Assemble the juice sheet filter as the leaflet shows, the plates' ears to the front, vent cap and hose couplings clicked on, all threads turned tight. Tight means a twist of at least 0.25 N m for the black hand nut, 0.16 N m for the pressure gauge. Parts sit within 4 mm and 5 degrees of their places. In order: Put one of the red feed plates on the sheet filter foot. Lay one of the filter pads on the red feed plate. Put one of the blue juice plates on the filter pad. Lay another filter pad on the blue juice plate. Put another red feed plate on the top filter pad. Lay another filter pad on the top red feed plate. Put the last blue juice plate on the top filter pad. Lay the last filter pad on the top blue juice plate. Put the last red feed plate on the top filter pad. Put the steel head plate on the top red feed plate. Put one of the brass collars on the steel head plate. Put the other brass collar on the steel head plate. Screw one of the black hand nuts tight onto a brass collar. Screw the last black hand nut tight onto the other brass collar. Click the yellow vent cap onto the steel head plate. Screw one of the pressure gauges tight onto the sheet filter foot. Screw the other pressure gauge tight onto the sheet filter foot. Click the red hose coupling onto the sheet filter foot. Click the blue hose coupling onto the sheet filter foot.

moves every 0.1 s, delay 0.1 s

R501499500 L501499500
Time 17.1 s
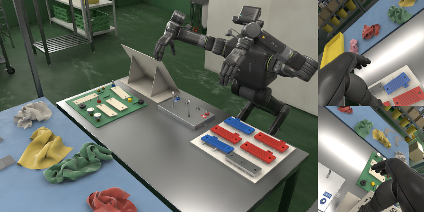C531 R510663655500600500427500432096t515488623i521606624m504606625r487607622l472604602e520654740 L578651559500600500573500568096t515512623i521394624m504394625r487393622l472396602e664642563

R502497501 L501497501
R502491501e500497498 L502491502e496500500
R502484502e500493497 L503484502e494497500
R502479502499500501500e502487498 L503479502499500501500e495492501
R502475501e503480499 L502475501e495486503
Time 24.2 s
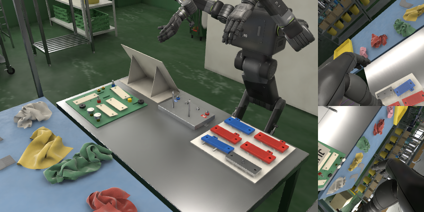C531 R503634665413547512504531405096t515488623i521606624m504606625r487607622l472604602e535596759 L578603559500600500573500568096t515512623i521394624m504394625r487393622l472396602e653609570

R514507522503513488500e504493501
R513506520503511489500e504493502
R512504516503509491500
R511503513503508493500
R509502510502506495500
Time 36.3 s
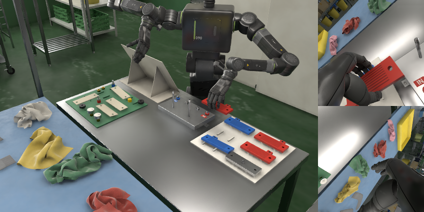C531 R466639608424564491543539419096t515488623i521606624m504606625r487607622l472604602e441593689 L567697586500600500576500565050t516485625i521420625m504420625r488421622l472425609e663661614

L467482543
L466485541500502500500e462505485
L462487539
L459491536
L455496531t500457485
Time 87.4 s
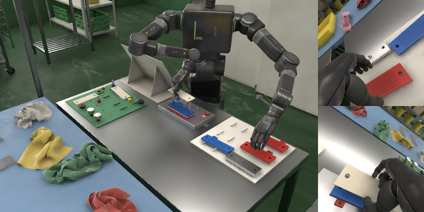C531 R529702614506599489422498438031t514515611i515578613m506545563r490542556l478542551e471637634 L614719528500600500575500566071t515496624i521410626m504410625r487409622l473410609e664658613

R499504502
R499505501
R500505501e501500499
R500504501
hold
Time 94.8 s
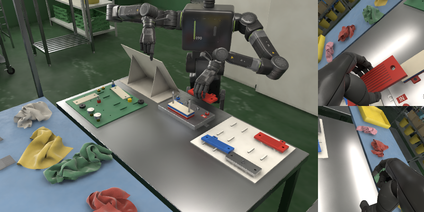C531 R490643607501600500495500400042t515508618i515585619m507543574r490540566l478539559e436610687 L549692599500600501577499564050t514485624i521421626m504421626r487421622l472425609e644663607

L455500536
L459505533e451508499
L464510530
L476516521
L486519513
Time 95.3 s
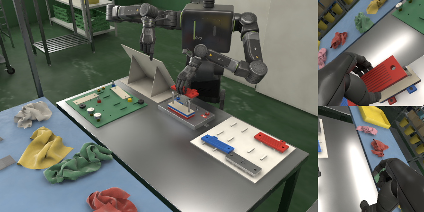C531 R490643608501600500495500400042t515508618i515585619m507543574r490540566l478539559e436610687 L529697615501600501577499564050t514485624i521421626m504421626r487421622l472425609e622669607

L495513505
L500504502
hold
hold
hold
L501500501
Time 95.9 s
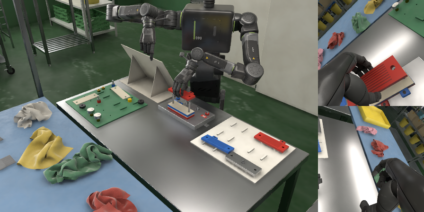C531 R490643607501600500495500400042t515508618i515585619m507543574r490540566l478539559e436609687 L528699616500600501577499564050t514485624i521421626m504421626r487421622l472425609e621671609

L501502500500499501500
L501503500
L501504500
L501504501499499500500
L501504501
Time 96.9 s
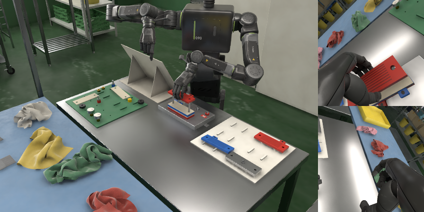C531 R490643607501600500495500400042t515508618i515585619m507543574r490540566l478539559e436609687 L528704615500600501576499565050t514485624i521421626m504421626r487421622l472425609e622673610

hold
L501511501
L501525501
L501534501t503456485m501514496r500506499
L501533500e506510508
L501527500
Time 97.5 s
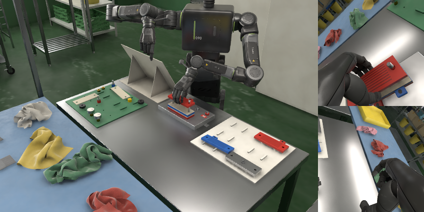C531 R490643607501600500495500400042t515508618i515585619m507543574r490540566l478539559e436609687 L528714616500600501576499565050t514485624i521421626m504421625r487420622l472425609e624677614

L501518500
L501509501
hold
hold
Lt502466491i500519497m501511498r500504500
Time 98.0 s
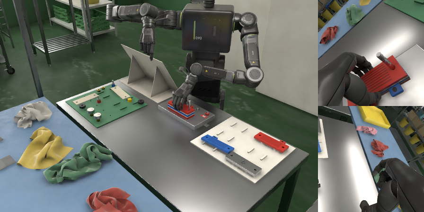C531 R490643607501600500495500400042t515508618i515585619m507543574r490540566l478539559e436609687 L528721616500600501576500565050t514485624i521421626m505421625r487420622l472425609e625679615

Lt500488498i500506499m500504499r500502500
Lt500501500i500499500m500499500r500499500l500499500
Lt500501500m500499500r500499500l500498500
Lt500501500i500498500m500498500r500498500l500497500
Lt500501500i500498500m500498500r500497500l500497500
Lt500505500i500494500m500495500r500494500l500493500
Lt501510500i500491500m500491500r500491500l500489500
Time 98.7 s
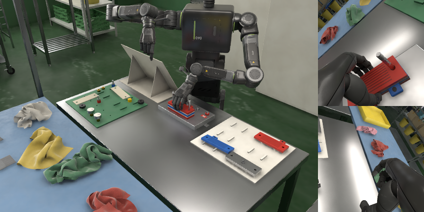C531 R490643608501600500495500400042t515508618i515585619m507543574r490540566l478539559e436609687 L528721616500600501576499565058t514490624i521417626m504417626r487416622l472420610e625679615

Lt501506500i500494500m500494500r500494500
Lt501502500i500499500m500498500r500499500l501495499
L501497500
L501483500t500499500
L501466500t500499500
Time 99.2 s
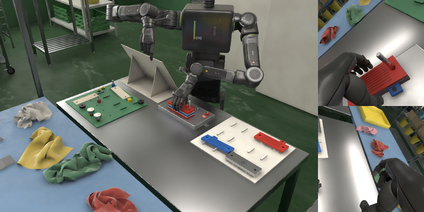C531 R490643607501600500495500400042t515508618i515585619m507543574r490540566l478539559e436609687 L528719616500600501576499565069t515495624i521412626m504411626r487412622l473413610e624678615

L501452500500497500500
L501445500500495500500e484481486
L502443500500494500500e483478485
L507446498500493500500e486478486
L521455492500493500500
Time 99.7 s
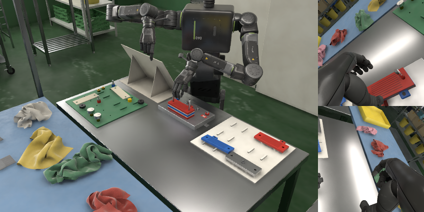C531 R490643607501600500495500400042t515508618i515585619m506543574r490540566l478539559e436609687 L528695615499600501571500570068t515495624i521412626m504411626r487412622l474413610e618669608

L536464485500493499500
L545470481500493499500
L547471480500493500500
L546472480500493500500e536483494
L546472480500493499500e541470491
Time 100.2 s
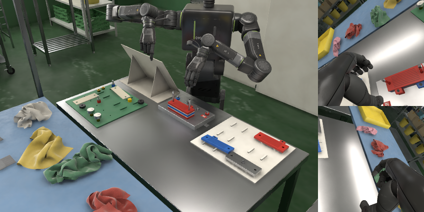C531 R490643607501600500495500400042t515508618i515585619m507543574r490540566l478539559e436609687 L547678607499600501562500578068t515495624i521412626m504411626r487412622l474413610e633662604

L546472481500493499500e542467494
L546472481500493499500e548464497
L546473481500493500500e546469504
L547473480500492500500e544475509
L547473480500493500500
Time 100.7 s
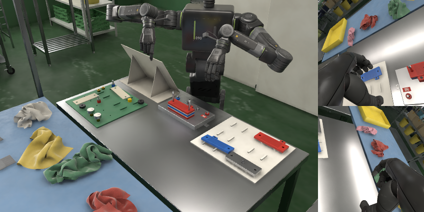C531 R490643607501600500495500400042t515508618i515585619m506543574r490540566l478539559e436610687 L570664597499600500551500586068t515495624i521412626m504411626r487412622l474413610e657646604

L546473481500493499500
L546473481500493499500
L546473481500493500500
L543475482500495500500
L540477483
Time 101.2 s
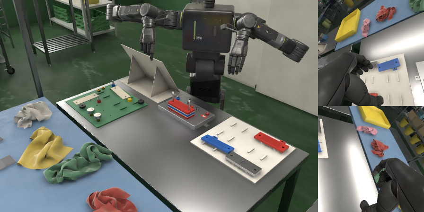C531 R490643607501600500495500400042t515508618i515585619m506543574r490540566l478539559e436610687 L594650587499600500540500591068t515495624i521412626m504411626r487412622l474413610e676638614

L533481486
L526485489
L514491494
hold
L500499500499499500500
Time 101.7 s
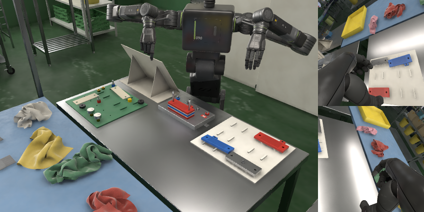C531 R491643608500600500495500400042t515508618i515585619m507543574r490540566l478539559e436610687 L607643581500600500540500592068t515495624i521412626m504411626r487412622l474413610e683635619

hold
hold
B499496496
B496486486
B493472472
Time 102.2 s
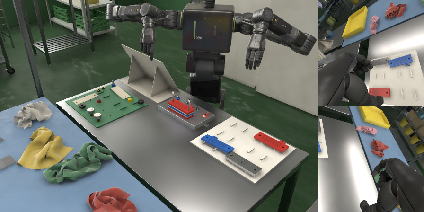C531 R489643608500600500494500400042t515508618i515585619m506543574r490540566l478539559e434609691 L605643581499600500540500592068t515495624i521412626m504411626r487412622l474413610e679635619

L494497504500500499500 B489460459
B487454452
L494497505 B487454453
B489459459
B491469469
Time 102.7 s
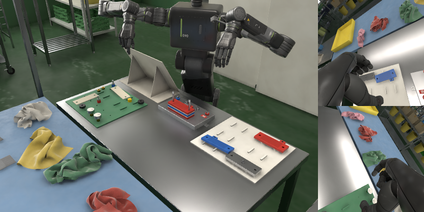C531 R455643635501600500478500402042t515508618i515585619m507543574r490540566l478539559e415610726 L565643590501600500554500584068t515495624i521412626m504411626r487412622l474413610e645635614

B495484483
hold
hold
hold
R496501502500500500500
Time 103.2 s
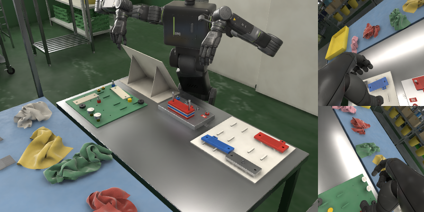C531 R450643642500600500474500403042t515508618i515585619m507543574r490540566l478539559e413609732 L558643592500600500557500582068t515495624i521412626m504411626r487412622l474413610e640635614

R494501504
hold
hold
hold
hold
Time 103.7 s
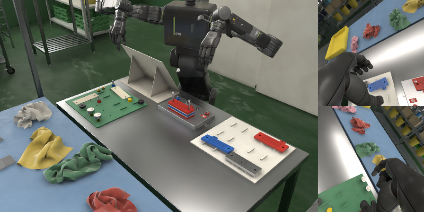C531 R448643643500600500474500403042t515508618i515585619m506543574r490540566l478539559e413610732 L556643593500600500557500582068t515495624i521412626m504411626r487412622l474413610e639635614

hold
R502512495500491500500t500501499i500500499
R503526492500481499500
R499537496500472499500
R494539504500467499500
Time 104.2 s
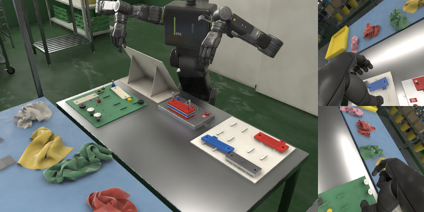C531 R450650641501600501491501400040t515509617i516585618m507543574r490540566l478539559e412614733 L557643593500600500557500582068t515495624i521412626m504411626r487412622l474413610e639635614

R490539511500464499500
R488538514499463499500
R488538517499464499500
R489537519500464499500
R490536521501463499500
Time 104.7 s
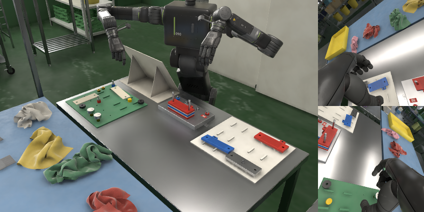C531 R444672648502600502557501418040t515509617i515585618m506543574r490540566l478540559e412622741 L557643593500600500557500582068t515495624i521412626m504411626r487412622l474413610e639635614

R490534522501462499500e498506494
R491532524501463500500e499504492
R492531526501463500500
R493530529501463500500
R493529530501463500500
